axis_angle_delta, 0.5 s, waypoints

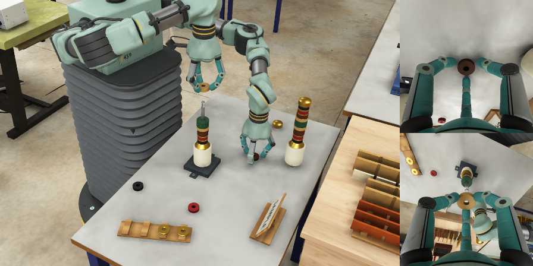R 489 -93 308, 0 0 -100, 0 100 0, 32, tips 0 -24 146, 21 12 146, -21 11 146. L 597 48 15, 0 0 -100, 64 76 0, 46, tips 0 31 147, 27 -15 147, -27 -16 146. Base. Camera 1112 -852 888, -51 61 -61, 76 65 1

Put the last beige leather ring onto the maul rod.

right position: -0.1 0.1 -4.8; rotation: 0.68 0.67 -0.28 0.2; gripper: 1.7; thumb: 0.0 1.1 -0.4; index: -1.2 -0.7 -0.5; middle: 1.2 -0.7 -0.5
left gripper: 4.6; thumb: 0.0 0.0 0.0; index: 0.0 0.0 0.0; middle: 0.0 0.0 0.0
